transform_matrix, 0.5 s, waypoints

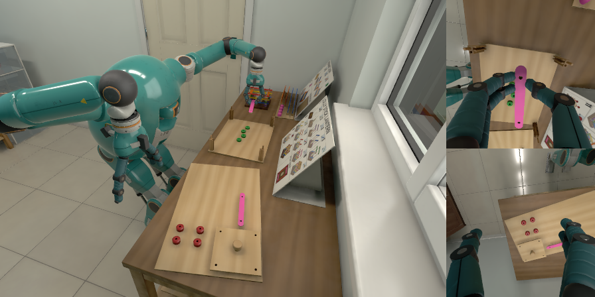R 365 -471 251, 0 0 -100, 0 100 0, 126, tips 0 -75 146, 12 74 147, -12 74 147. L 442 331 154, 0 -1 -100, 99 16 0, 14, tips 0 15 145, 12 -15 147, -12 -15 147. Base. Camera 728 -823 666, -30 77 -57, 93 38 3
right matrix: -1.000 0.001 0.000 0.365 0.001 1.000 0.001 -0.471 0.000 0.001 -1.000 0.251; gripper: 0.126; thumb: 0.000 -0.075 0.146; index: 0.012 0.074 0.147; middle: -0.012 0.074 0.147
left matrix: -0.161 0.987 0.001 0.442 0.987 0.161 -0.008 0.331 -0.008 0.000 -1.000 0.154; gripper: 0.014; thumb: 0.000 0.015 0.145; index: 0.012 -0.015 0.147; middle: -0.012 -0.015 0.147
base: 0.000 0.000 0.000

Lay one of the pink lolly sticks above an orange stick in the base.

right matrix: -1.000 0.001 0.000 0.365 0.001 1.000 0.000 -0.471 0.000 0.000 -1.000 0.251
left matrix: -0.115 0.993 0.008 0.437 0.993 0.115 -0.001 0.529 -0.002 0.007 -1.000 0.152; gripper: 0.000; thumb: 0.000 0.007 0.142; index: 0.012 -0.009 0.144; middle: -0.012 -0.008 0.145
